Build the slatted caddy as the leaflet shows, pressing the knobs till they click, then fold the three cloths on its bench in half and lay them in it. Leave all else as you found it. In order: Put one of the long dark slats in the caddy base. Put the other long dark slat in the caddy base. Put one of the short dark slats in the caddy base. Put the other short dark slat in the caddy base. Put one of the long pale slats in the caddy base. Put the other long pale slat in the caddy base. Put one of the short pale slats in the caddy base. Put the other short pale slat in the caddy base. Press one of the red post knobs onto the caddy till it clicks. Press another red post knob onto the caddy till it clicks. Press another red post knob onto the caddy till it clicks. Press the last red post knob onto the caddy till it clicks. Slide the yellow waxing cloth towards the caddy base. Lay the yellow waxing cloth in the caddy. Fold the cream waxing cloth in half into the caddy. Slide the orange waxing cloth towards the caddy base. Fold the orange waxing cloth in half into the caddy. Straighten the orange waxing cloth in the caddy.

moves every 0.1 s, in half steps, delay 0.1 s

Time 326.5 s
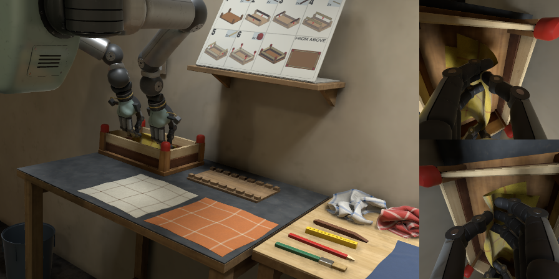C513 R474594630528589536446545429000t500498643i523517645m500515647r477506645e485485553 L441593657527589536554454571000t500497642i523497644m500480646r477487645e357491619

R505506503 L505504505
R505504503 L505504505
R505502505 L505502505
R505504505 L503504505
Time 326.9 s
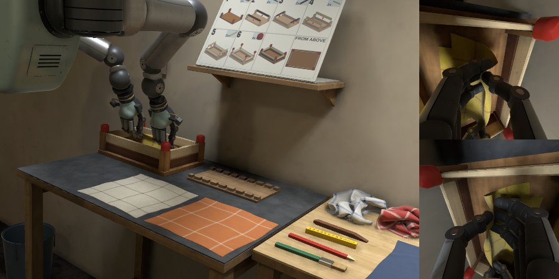C513 R475595631528589536445545429000t500498643i523517645m500514647r477506645e486486552 L442594659528589537554454571000t500497642i523497644m500480646r477487645e358492618

R505504505 L505504505
R505504505 L505504505
R505506505 L505504503
R505506503 L505504505
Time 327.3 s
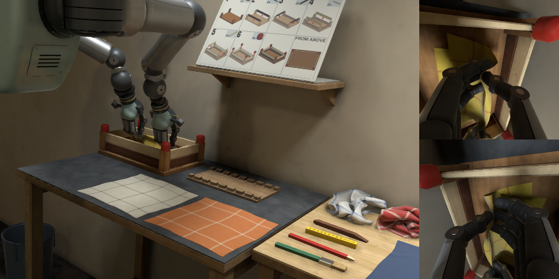C513 R476597633528589536445545429000t500498643i523517645m500514647r477506645e485488553 L444596660528589537554454571000t500497642i523497644m500480646r477487645e360494618

R505504503502500498500 L505504505
R505504505 L505504505
R505504505 L503504505502500498500
R505504505 L503504503
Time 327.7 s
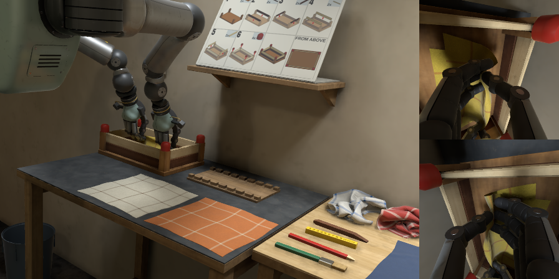C513 R477598635528589537446546430000t500498643i523517645m500514647r477506645e484489553 L445597662528589537553454571000t500497642i523497644m500480646r477487645e361495617

R505504503 L505504503
R505506503 L507504506
R505506503 L505504505
R505504505 L503504505
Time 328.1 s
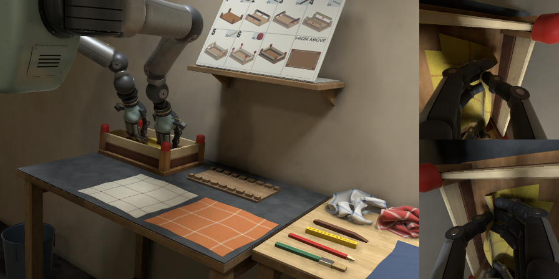C513 R479600636528589537446546430000t500498643i523517645m500514647r477506645e483491554 L446598663528588538553453570000t500497642i523497644m500480646r477487645e363496617

R505504505 L503504505
R505504505502500498500e498518500 L505506505
R505504503e500522498 L505504505502500498500
R505506503e496522501 L503504503
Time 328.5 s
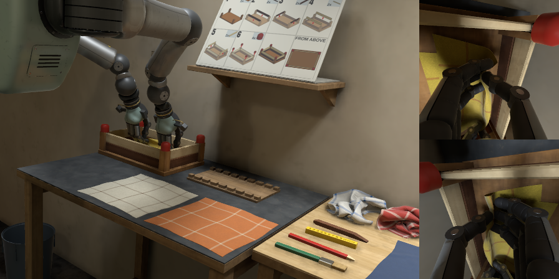C513 R480601638529588537446547430000t500498643i523517645m500514647r477506645e483493554 L447600665528588538553453570000t500497642i523497644m500480646r477487645e365498616

R505504505e491518504 L503504505
R503504505e491518504 L505504505
R505504503e493516503 L505502505
R504506501e493516503 L503506503
